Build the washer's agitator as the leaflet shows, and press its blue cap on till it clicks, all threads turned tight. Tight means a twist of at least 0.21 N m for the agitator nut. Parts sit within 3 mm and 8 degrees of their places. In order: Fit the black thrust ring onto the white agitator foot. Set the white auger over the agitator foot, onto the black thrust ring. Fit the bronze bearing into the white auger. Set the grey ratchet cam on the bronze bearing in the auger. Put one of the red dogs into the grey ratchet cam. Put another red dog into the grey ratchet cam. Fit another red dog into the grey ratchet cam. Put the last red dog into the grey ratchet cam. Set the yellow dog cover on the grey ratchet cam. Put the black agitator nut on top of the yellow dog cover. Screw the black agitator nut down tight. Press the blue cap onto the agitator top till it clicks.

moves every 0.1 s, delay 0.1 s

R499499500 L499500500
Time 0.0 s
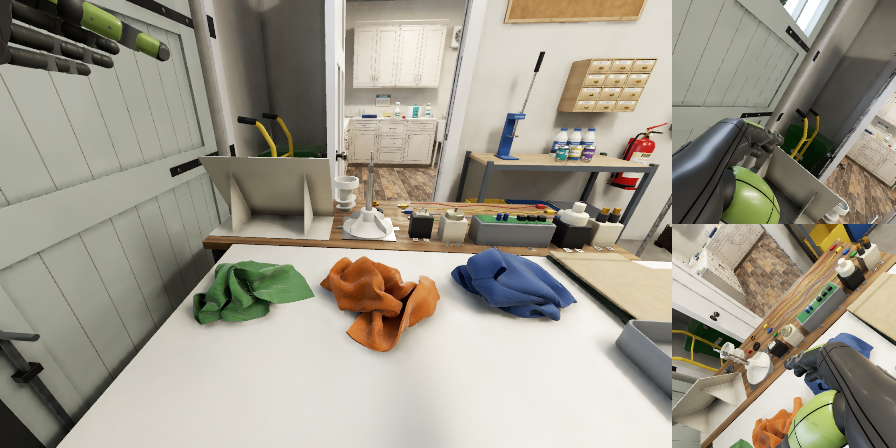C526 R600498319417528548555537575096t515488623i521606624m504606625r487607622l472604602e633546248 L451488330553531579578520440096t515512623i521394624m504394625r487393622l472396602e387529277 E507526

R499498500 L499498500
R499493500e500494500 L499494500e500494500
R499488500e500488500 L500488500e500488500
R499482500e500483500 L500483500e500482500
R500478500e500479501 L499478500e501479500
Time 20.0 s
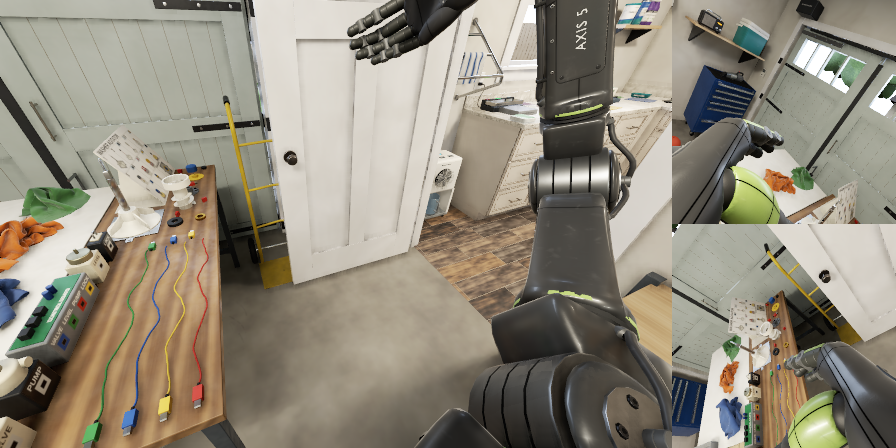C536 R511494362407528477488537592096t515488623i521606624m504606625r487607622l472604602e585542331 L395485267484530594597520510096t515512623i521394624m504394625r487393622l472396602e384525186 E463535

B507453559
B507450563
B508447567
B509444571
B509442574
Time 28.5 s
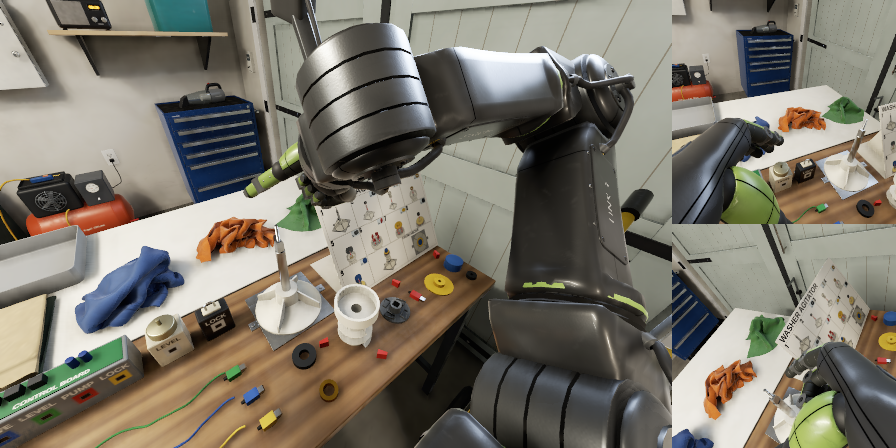C536 R485544331429560537560523577059t515497625i515597625m506543574r490540566l479539560e568518331 L423545265553577536546509412096t515512623i521394624m504394625r487393622l472396602e386551164 E463535

R497554496497515492500e458470488 L514548502493525511500
R497554497496515492500e450477490 L513549502494525512500
R497554498496515492500e445484491 L513549502495525513500
R498554499496515493500e442497497 L513548502496524513500
R499554498495515493500e443512505 L512542501498522511500
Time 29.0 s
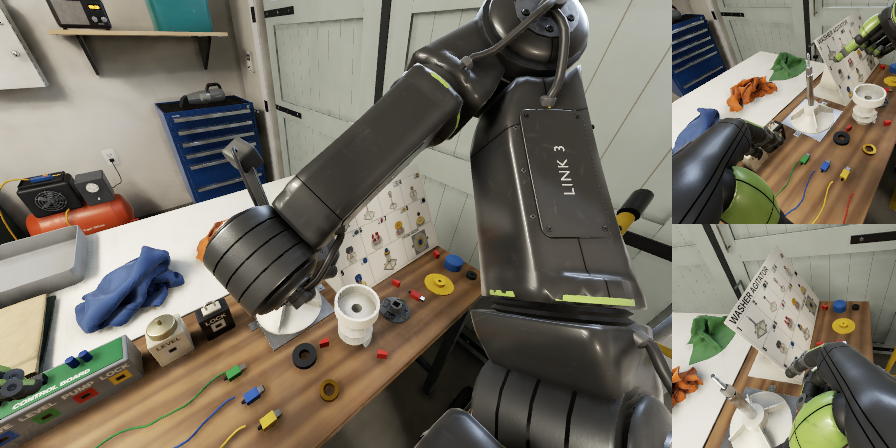C536 R484574330452571551581515556059t515497625i515597625m506543574r490540566l479539560e544505326 L429572265545589503500503400096t515512623i521394624m504394625r487393622l472396602e384554170 E463535

R498554498495515493500e447524510 L510535501499518510500
R498555499494515493500e452532510 L508525501500513507500
R499554499494515494500 L506515500500508504500
R499553498494515494500e466543513 L504506499
R499554498494514494500e471548513 L502501499500501501500
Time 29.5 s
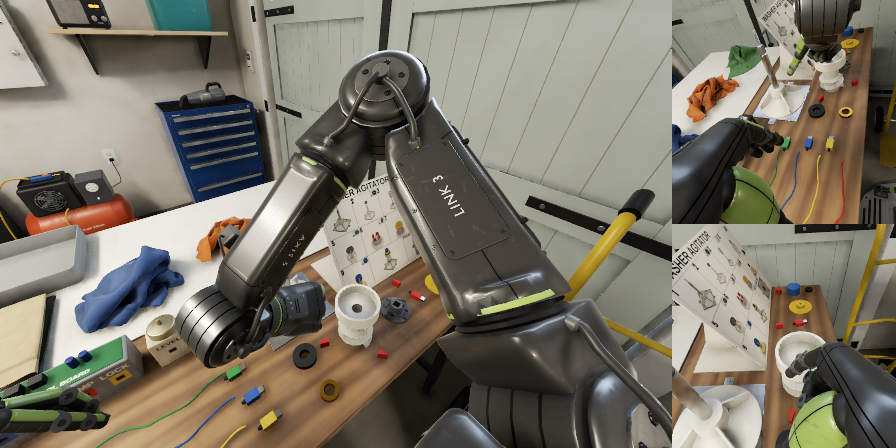C536 R483604329476581554595508530059t515497625i515597625m506543574r490540566l479539560e517517329 L433587264532594491474500403096t515512623i521394624m504394625r487393622l472396602e381557177 E463535

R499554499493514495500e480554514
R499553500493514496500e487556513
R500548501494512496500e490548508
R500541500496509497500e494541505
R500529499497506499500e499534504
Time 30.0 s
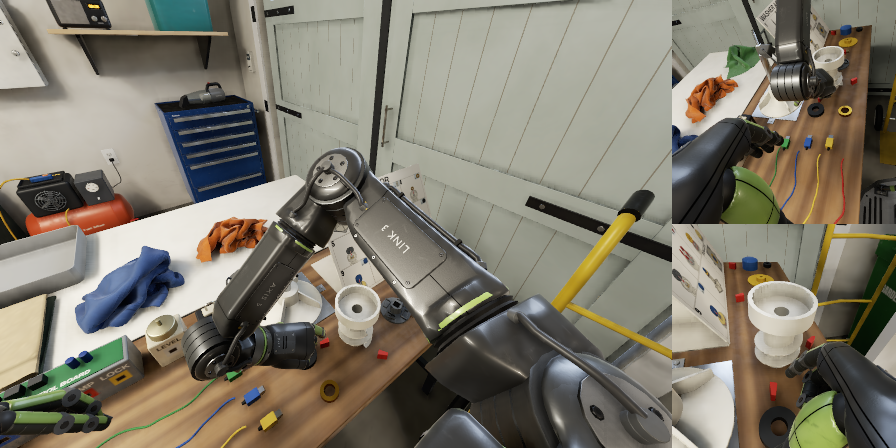C536 R483633329497588548600501505059t515497625i515597625m506543574r490540566l479539560e506545335 L433588264532594491474500403096t515512623i521394624m504394625r487393622l472396602e381557177 E463535

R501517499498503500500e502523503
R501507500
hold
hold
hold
